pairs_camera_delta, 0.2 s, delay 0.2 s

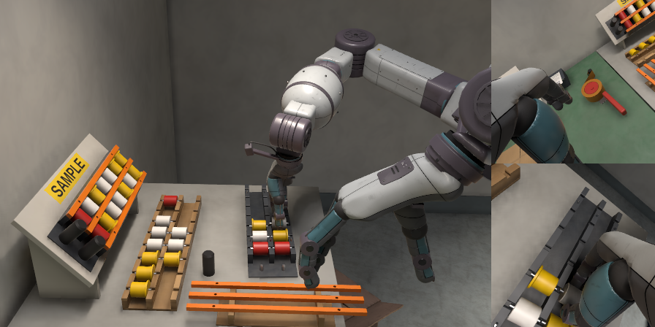R 85 146 1304, 2 100 3, -2 -3 100, 14, tips 22 35 153, 23 82 155, 9 55 79. L 156 134 641, 0 91 42, 100 2 -4, 119, tips 22 14 152, 30 -130 154, 6 -130 154. Base. Camera 726, 0 -91 -42

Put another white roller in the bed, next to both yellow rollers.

R: position x=+1 y=+8 z=+4 rotation rx=+0.0 ry=+0.0 rz=+0.1 grip=-2 thumb thumb_x=+0 thumb_y=+0 thumb_z=+0 index index_x=+0 index_y=-1 index_z=+0 middle middle_x=+0 middle_y=+1 middle_z=+0 | L: position x=+0 y=+0 z=+0 | base forward=+0 left=+0 turn_left=+0.0
